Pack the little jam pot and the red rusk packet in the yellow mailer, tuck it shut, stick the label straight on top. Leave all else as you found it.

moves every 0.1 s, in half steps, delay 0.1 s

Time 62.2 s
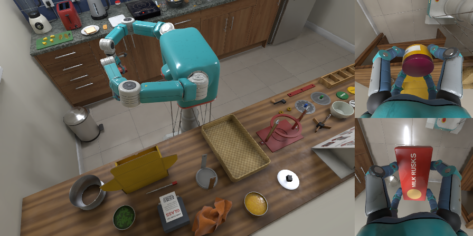C553 R371711515496600508467506406077t500456623i545500623m500547623r457500623e391665579 L394704445506598480548515587051t500543623i531500623m500479622r471500623e426648394

Ri486495498m501490499r512496498 Li479499493r521499492 B572496528
Ri486495498m501490499r512496498 Li479499493r521499492 B570498525
Ri486495498m501490499r512496498 Li479499493r521499492 B567499522
Ri486495498m501489499r512496498 Li479499492r521499492 B564500518
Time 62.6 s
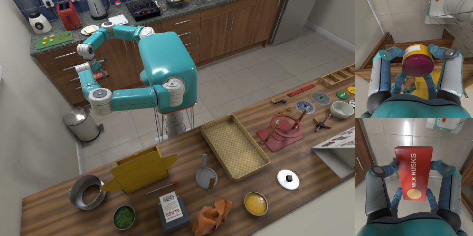C553 R341711504496600508470506405077t500456623i545500623m500547623r457500623e359665568 L365704434507598480546515588051t500543623i531500623m500479622r471500623e399648384

Ri486495498m501489499r512496498 L502496502i479499492r521499492 B559500515
Ri486495498m501489499r512496498 Li479499492r521499492 B555501514
Ri486495498m501490499r512496498 Li479499492r521499492 B551502513
Ri486495498m501490499r512496499 Li479499492r521499492 B547502510
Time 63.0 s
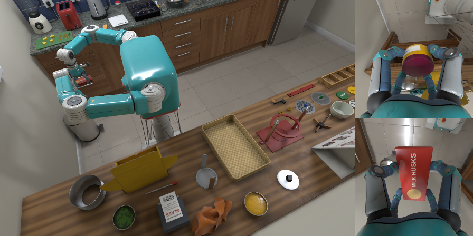C553 R316711494496600507471506404077t500456623i545500623m500547623r457500623e334665559 L342704425507598480544515588051t500543623i531500623m500479622r471500623e377648375

Ri486495498m501490499r512496499 Li479499492r521499492 B540502507
Ri486495498m501489499r512496499 Li479499492r521499492 B534503506
Ri486495498m501490499r512496498 Li479499492r521499492 B528503504
Ri486495498m501490499r512496498 Li479499492r521499492 B521503499
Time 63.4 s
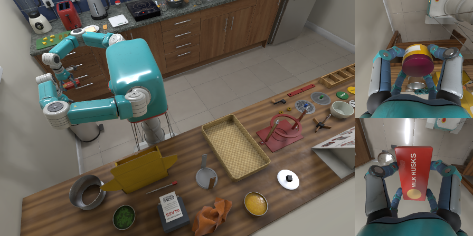C553 R300711486496600507473506404077t500456623i545500623m500547623r457500624e318665552 L326704418508598480543515589051t500543623i531500623m500479622r471500623e364648369

Ri486495498m501490499r512496498 Li479499492r521499492 B515503497
R505496503i486495498m501490499r512496498 Li479499492r521499492 B509503497
Ri486495498m501490499r512496498 Li479499492r521499492 B503503498
Ri486495498m501490499r512496498 Li479499492r521499492 B500503502
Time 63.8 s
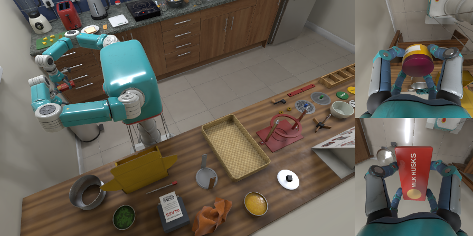C553 R294711484496600507473506404077t500456623i545500623m500547623r457500623e314665551 L321704416508598480543514589051t500543623i531500623m500479622r471500623e360648368

Ri486495498m501490499r512496499 Li479499492r521499492 B500503510
Ri486495498m501490499r512496499 Li479499492r521499492 B500503520
Ri486495498m501490499r512496499 Li479499492r521499492 B500504528
R502496498i486495498m501490499r512496498 Li479499492r521499492 B500505535
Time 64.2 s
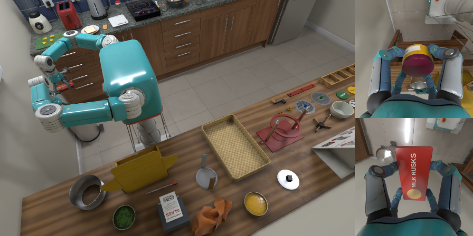C553 R293711481496600507476506403077t500456623i545500623m500547623r457500624e309666546 L322704413508598481540515591051t500543623i531500623m500479622r471500623e364648366

Ri486495498m501490499r512496498 Li479499492r521499492 B500506540
Ri486495498m501490499r512496498 Li479499492r521499492 B500507544
Ri486495498m501490499r512496498 L500498498i479498492r521499492 B500509549
R502498498i486495498m501490499r512496498 Li479498492r521498492 B500511554
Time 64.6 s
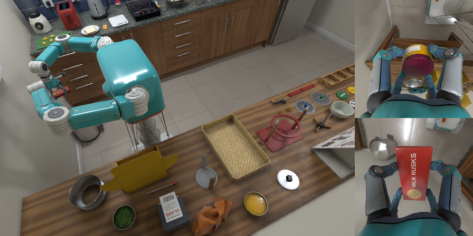C553 R291711466495600507489506401077t500456623i545500623m500547623r457500623e298666531 L328704403510598482528515595051t500543623i531500623m500479622r471500623e376648360

Ri486495498m501490499r512496498 Li479498492r521498492 B500513558
Ri486495498m501490499r512496499 L502496500i479498492r521498492 B501515563
Ri486495498m501490499r512496499 Li479498492r521498492 B501517567
Ri486495498m501490499r512496499 Li479498492r521498492 B502519568
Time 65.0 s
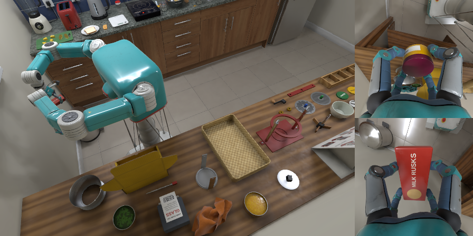C553 R291711443494600505508506400077t500456623i545500623m500547623r457500623e285666508 L340704388514598484509515598051t500543623i531500623m500479622r471500623e395648355

Ri486495498m501490499r512496498 Li479498492r521498492 B502522573
Ri486495498m501490499r512496498 L502498500i479498492r521498492 B503524575
Ri486495498m501490499r512496498 L502498500i479498492r521498492 B505527578
R502498498i486495498m501490499r512496498 Li479498492r521498492 B506529577
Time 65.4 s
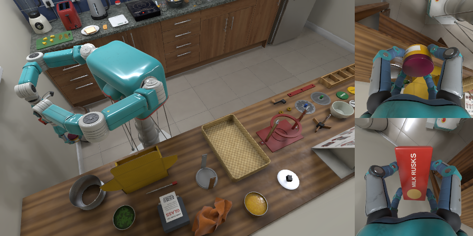C553 R297711415492600504531506405077t500456623i545500623m500547623r457500624e275666474 L357704373517598488486515598051t500543623i531500623m500479622r471500623e420648354

R501498496i486495498m501490499r512496498 Li479498492r521498492 B506532567
Ri486495498m501490499r512496498 Li479498492r521498492 B505535564
Ri486495498m501490499r512496499 Li479498492r521498492 B505538562
Ri486495498m501490499r512496499 Li479498492r521498492 B505541560
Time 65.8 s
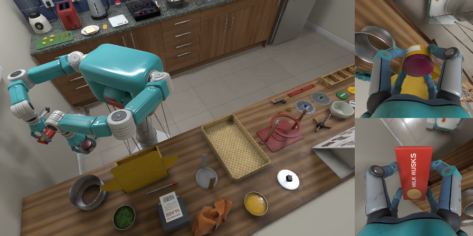C553 R310711384492600502555506417077t500456623i545500623m500547623r457500623e273666437 L379704360520598493460515591051t500543623i531500623m500479622r471500623e444648358

Ri486495498m501490499r512496499 Li479498492r521498492 B504543559
Ri486495498m501490499r512496498 Li479498492r521498492 B504546556
Ri486495498m501490499r512496498 Li479498492r521498492 B504549553
Ri486495498m501490499r512496498 Li479498492r521498492 B503552550
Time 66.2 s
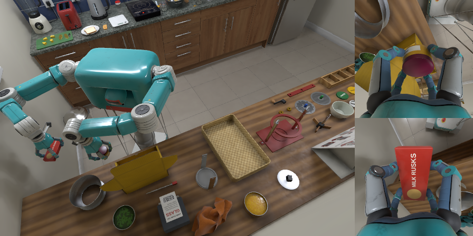C553 R329711359492600500574506433077t500456623i545500623m500547623r457500624e280666402 L402704352521598498440515578051t500543623i531500623m500479622r471500623e464648366

Ri486495498m501490499r512496498 Li479498492r521498492 B502554547
Ri486495498m501490499r512496498 Li479498492r521498492 B502557543
R500498502i486495498m501490499r512496498 Li479498492r521498492 B502559538
Ri486495498m501490499r512496499 Li479498492r520498492 B501562534
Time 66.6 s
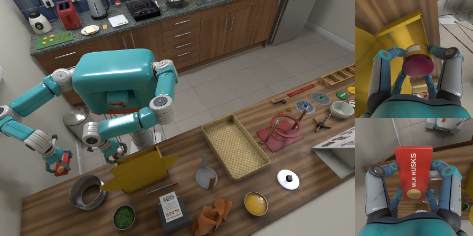C553 R348711342492600498586506449077t500456623i545500623m500547623r457500623e291666374 L421704350521598502425515564051t500543623i531500623m500479622r471500623e479648376

Ri486495498m501490499r511496499 Li479498492r520498492 B500564529
Ri486495498m501490499r511496499 Li479498492r521498492 B500566522
R498496502i486495498m501490499r512496498 Li479498492r521498492 B500568517
Ri486495498m501490499r512496498 Li479498492r521498492 B499570511
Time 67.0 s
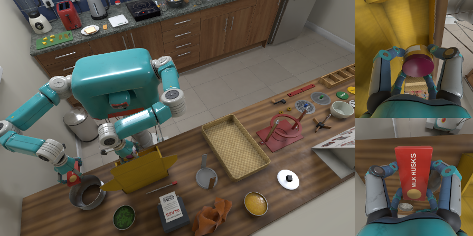C553 R366711331492600497593506464077t500456623i545500623m500547623r457500624e302666356 L437704350520598505415515551051t500543623i531500623m500479622r471500623e489648384

Ri486495498m501490499r512496498 Li479498492r520498492 B498571505
Ri486495498m501490499r512496498 Li479498492r520498492 B497573499
Ri486495498m501490499r512496499 Li479498492r520498492 B497574495
Ri486495498m501490499r511496499 Li479498492r521498492 B496573497
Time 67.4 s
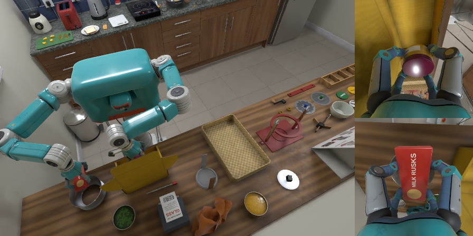C553 R371711328492600496594506467077t500456623i545500623m500547623r457500623e306666351 L441704350520598506413515548051t500543623i531500623m500479622r471500623e491648386

Ri486495498m501490499r511496499 Li479498492r521498492
Ri486495498m501490499r512496498 Li479498492r520498492
Ri486495498m501490499r512496498 Li479498492r520498492
Ri486495498m501490499r512496498 Li479498492r520498492
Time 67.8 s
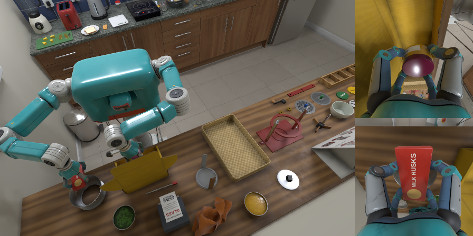C553 R367711329492600497593506464077t500456623i545500623m500547623r457500623e303666354 L437704350520598506415515551051t500544623i531500623m500479622r471500623e489648383

Ri486495498m501490499r512496499 Li479498492r520498492
Ri486495498m501490499r511496499 Li479498492r520498492
Ri486495498m501490499r511496499 Li479498492r520498492
Ri486495498m501490499r512496498 Li479498492r520498492
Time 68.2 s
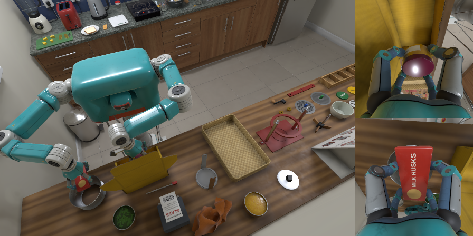C553 R373711327492600496595506469077t500456623i545500623m500547623r457500624e307666350 L443704350520598507413514547051t500543623i531500623m500479622r471500623e492648386

Ri486495498m501490499r512496498 L495494505i479498492r520498492
Ri486495498m501490499r512496498 Li479498492r520498492 B500500500
R506496501i486495498m501490499r512496499 L513508501i479498492r520498492
R507500492i486495498m501490499r511496499 L522528497i479498492r521498492
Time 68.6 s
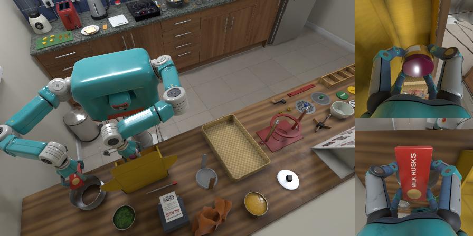C553 R365710330492600496592506462077t500456623i545500623m500547623r457500623e302666355 L436704348520598504417515553051t500544623i531500623m500479622r471500623e489649380

R507500494500498500500i486495498m501490499r511496499 L524542507500502500500i479498492r520498492
R503492512i486495498m501490499r512496498 L527550521498504500500i479498492r520498492
R496494509500500500500i486495498m501490499r512496498 L523562511498506500500i479498492r520498492
R494500499500502500500i486495498m501490499r512496498 L516572501i479498492r520498492
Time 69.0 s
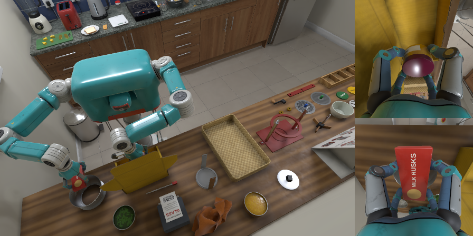C553 R368710329492600496593506465077t500456623i545500623m500547623r457500623e304666353 L444717350520598504416515553051t500544623i531500623m500479622r471500623e496655383

R496498499500502500500i486495498m501490499r511496499 L510574500500502500500i479498492r520498492
Ri486495498m501490499r511496499 L503574503500502500500i479498492r520498492
Ri486495498m501490499r511496499 L499574504i479498492r520498492
Ri486495498m501490499r512496498 L498574502i479498492r520498492
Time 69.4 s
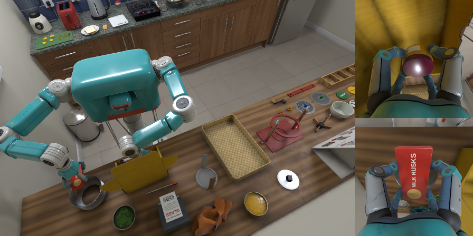C553 R367711329492600496593506464077t500456623i545500623m500547623r457500624e303666354 L445732350520598505417515554051t500543623i531500623m500479622r471500623e495665383

Ri486495498m501490499r512496498 L500560500i479498492r520498492
R500498502i486495498m501490499r512496498 L500542502i479498492m500512495r520498492
Ri486495498m501490499r511496499 L499526504i479498492r520498492
Ri486495498m501490499r511496499 L498516502i479498492r520498492
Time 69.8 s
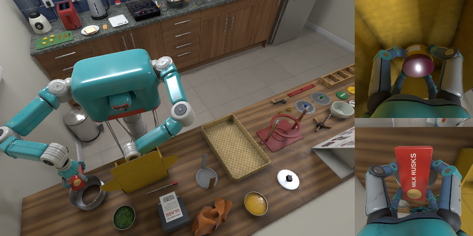C553 R368711329492600496593506464077t500456623i545500623m500547623r457500623e303666354 L445745350520598505417515554051t500543623i531500623m500479622r471500623e494671383

Ri486495498m501490499r511496499 L500508500i479498492r520498492
Ri486495498m501490499r512496498 Li479498492r520498492
Ri486495498m501490499r512496498 Li479498492r520498492
Ri486495498m501490499r512496498 Li479498492r520498492
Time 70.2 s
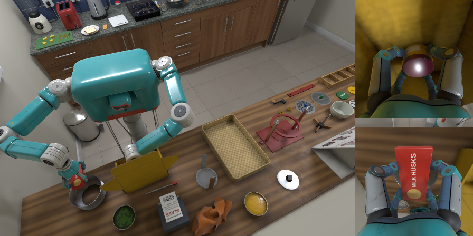C553 R368711329492600497593506464077t500456623i545500623m500547623r457500623e303666354 L445747350520598505417515554051t500543623i531500623m500479622r471500623e494672383

Ri486495498m501490499r511496499 L498496502i479498492r520498492
Ri486495498m501490499r511496499 Li479498492r520498492
Ri486495498m501490499r511496499 Lt500493499i485498495m500509496r515498495
Ri486495498m501490499r512496498 Lt500498500i495499499m500503499r504499499
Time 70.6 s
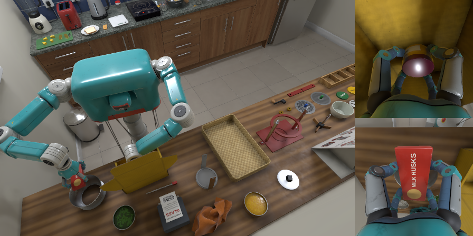C553 R368711329492600497593506464077t500456623i545500623m500547623r457500623e303666354 L445747350520598504417515554053t500544623i532500623m500478622r470500623e494672383

Ri486495498m501490499r512496498 Lt500501500i501500500m500499500r499500500
Ri486495498m501490499r512496498 L500498502t500502500i502500500m500498500r498500500
Ri486495498m501490499r511496499 Lt500503500i503500500m500497500r497500500
Ri486495498m501490499r511496499 Lt500504500i505500500m500495500r495500500
Ri486495498m501490499r511496499 Lt500504500i509500500m500485501r488500500
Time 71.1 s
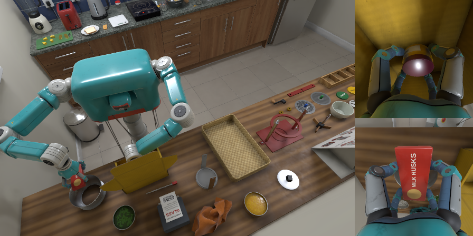C553 R368711329492600497593506464077t500456623i545500623m500547623r457500623e303666354 L445747350520598504417515554058t500547623i535500623m500475622r467500623e494672383

Ri486495498m501490499r512496498 Lt500501500m500483501r490500500
Ri486495498m501490499r512496498 Lt500497500
Ri486495498m501490499r512496498 Lt500495500m500491500
Ri486495498m501490499r511496499 L500494502t500495500
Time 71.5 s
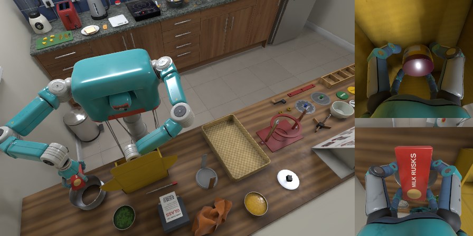C553 R368711329492600497593506464077t500456623i545500623m500547623r457500623e303666354 L445747350520598505417515554073t500546623i542500623m500459623r458500623e494672383

Ri486495498m501490499r511496499 L498484502
Ri486495498m501490499r511496499 L498468502t500497500
Ri486495498m501490499r512496498 L500442502
Ri486495498m501490499r512496498 L500420502t500499500
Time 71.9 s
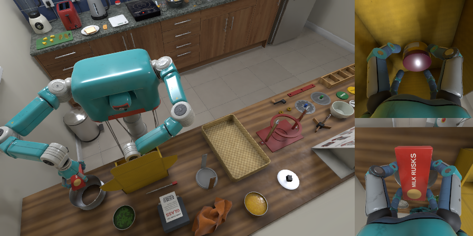C553 R368711329492600497593506464077t500456623i545500623m500547623r457500623e303666354 L445740350520598504417515554072t500543623i542500623m500458623r458500623e495668383

Ri486495498m501490499r512496498 L497406505
Ri486495498m501490499r511496499 L494406511
Ri486495498m501490499r511496499 L491430524
Ri486495498m501490499r511496499 L490458531
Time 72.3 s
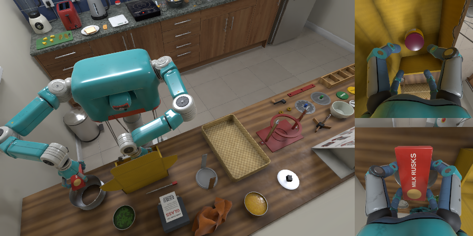C553 R367711329492600496593506464077t500456623i545500623m500547623r457500623e303666354 L444722353520598504417515554072t500543623i542500623m500457623r458500623e497658384

Ri486495498m501490499r512496498 L492480520
Ri486495498m501490499r512496498
Ri486495498m501490499r512496498 L498498502
Ri486495498m501490499r511496499
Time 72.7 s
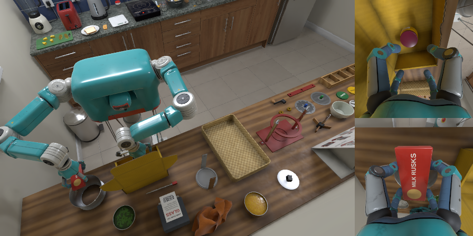C553 R368711329492600497593506464077t500456623i545500623m500547623r457500623e303666354 L443720355520598504417515554072t500543623i542500623m500457623r458500623e497656384

R501496504i486495498m501490499r511496499 L501496504500498500500t500495500i495500500m500505500r505500500
R509498506i486495498m501490499r511496499 L501494512498492500500
R519500510i486495498m501490499r512496498 L501490522494482501500t500495500i495500500r505500500
R530500516i486495498m501490499r512496498 L501484533492474502500t500495500i495500500m500505500r505500500
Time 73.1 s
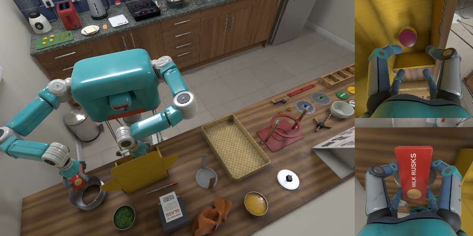C553 R370711330492600497593506464077t500456623i545500623m500547623r457500623e305666353 L443719358520598504414515548063t500538623i538500623m500461623r462500623e499656384

R537500521i486495498m501490499r512496498 L503480540492468502500t500497500
R539502520500502500500i486495498m501490499r511496499 L505480542492466502500t500492499i489500498m500511498r511500498
R537502521i486495498m501489499r511496499 L506480540493466504500t500497499i496500499m500504499r504500499
R537502521i486495498m501489499r511496499 L510476537493464504500t500501500i501500500m500500501r499500500
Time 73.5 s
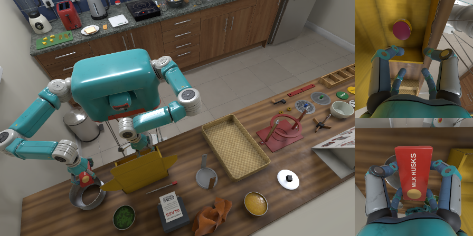C553 R379712334492600497593506463077t500456623i545500623m500547623r457500623e312668350 L445715367516599502403515521050t500532622i531500622m500469622r469500622e504653387

R539504520i486495498m501490499r512496498 L513474534492464502500t500503501i504500501m500496501r496500501
R539504520i486495498m501490499r512496498 L518470529492466502500m500497501
R539502520i486495498m501490499r512496498e535492491 L523468524493466504500
R539500520500502500500i486495498m501489499r511496499e531480491 L528468516493464504500
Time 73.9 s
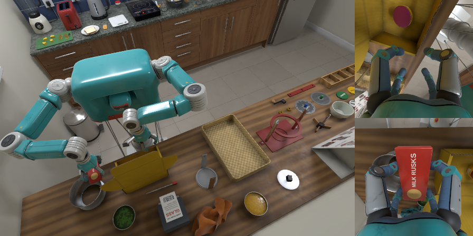C553 R386714337492600497593506463077t500456623i545500623m500547623r457500623e319668348 L449710372514599500401514497056t500535623i534500623m500466623r466500623e511649391

R539502520i486495498m501489499r511496499e535488492 L529468512493464504500
R537502521i486495498m501490499r511496499e538498494 L531470510495466503500
R537502521i486495498m501490499r512496498 L532470505495466503500
R537504521i486495498m501490499r512496498 L531470503495466503500
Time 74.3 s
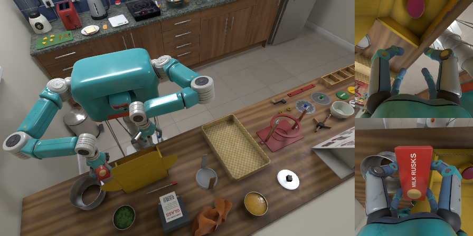C553 R396715342492600497592506462077t500456623i545500623m500547623r457500623e327666347 L456703373511599499406509467056t500535623i534500623m500466623r466500623e518644397

R539504520i486495498m501490499r512496498 L533470501495464505500
R539502520500502500500i486495498m501489499r511496499 L534470497495464505500
R539502520i486495498m501489499r511496499 L533472493495466503500
R537502521i486495498m501489499r511496499 L532474487495466503500
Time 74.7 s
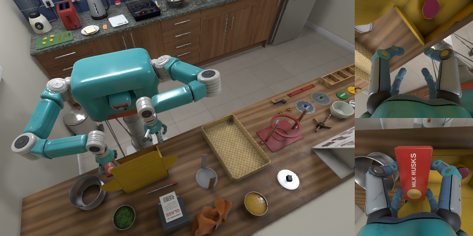C553 R404716346492600497592507462077t500456623i545500623m500547623r457500623e336668346 L463697372508600497416505446056t500535623i534500623m500466623r466500623e525641403

R537502519i486495498m501490499r512496498 L531476483495466505500
R537502519i486495498m501490499r512496498 L531478481495464505500
R539502520498502498500i486495498m501490499r512496498 L530480479497464505500
R539502520i486495498m501489499r511496499 L529482475497466505500
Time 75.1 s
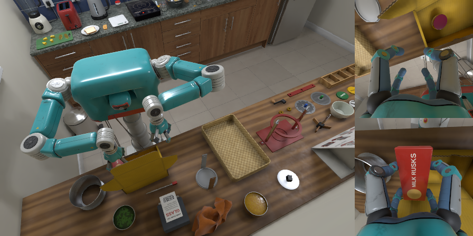C553 R413717350492600496592506461077t500456623i545500623m500547623r457500623e345669346 L470693367504600496436499423056t500535623i534500623m500466623r466500623e529640408

R535502521i486495498m501489499r511496499 L529484471495466505500
R528500516i486495498m501489499r511496499 L529484471495464505500
R521500510i486495498m501490499r512496498 L527484474497466505500
R509498506i486495498m501490499r512496498 L520488479499474504500
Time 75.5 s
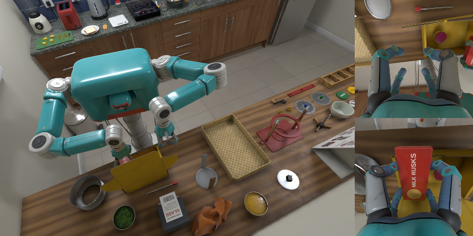C553 R419718352492600496592506461077t500456623i545500623m500547623r457500623e351669347 L476690361502600494456495410056t500535623i534500623m500466623r466500623e531640410

Ri486495498m501490499r512496498 L514492487498482502500
Ri486495498m501489499r511496499 L507494494
Ri486495498m501489499r511496499
Ri486495498m501489499r511496499
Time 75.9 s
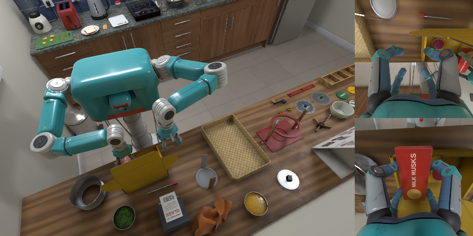C553 R419718353492600496592506461077t500456623i545500623m500547623r457500623e352669347 L478689359501600493464494407056t500535623i534500623m500466623r466500623e531640411

Ri486495498m501490499r511496498
R502500500i486495498m501490499r512496498
R511504485500498500500i486495498m501490499r512496498
R522512471i486495498m501489499r511496499
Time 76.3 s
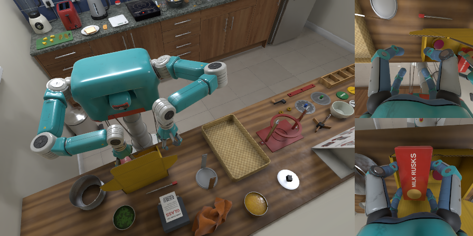C553 R420719351492600496592506461077t500456623i545500623m500547623r457500623e352670347 L478689359501600493463494407056t500535623i534500623m500466623r466500623e531640411

R530524459500496500500i486495498m501489499r511496499
R532538458500494500500i486495498m501489499r511496499
R519558475i486495498m501489499r511496499
R505576495i486495498m501490499r512496499
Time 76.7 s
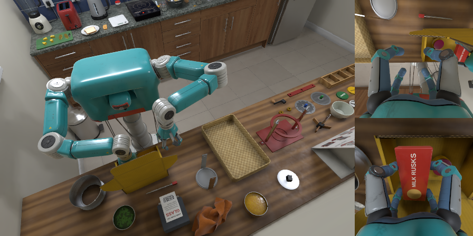C553 R426730343492600497593506464077t500456623i545500623m500547623r457500623e358674349 L478689359501600493463494407056t500535623i534500623m500466623r466500623e531640411

R500582502i486495498m501490499r512496498
R498578502i486495498m501489499r512496498
R500556502i486495498m501489499r511496498
R500538502i486495498m501489499r511496499
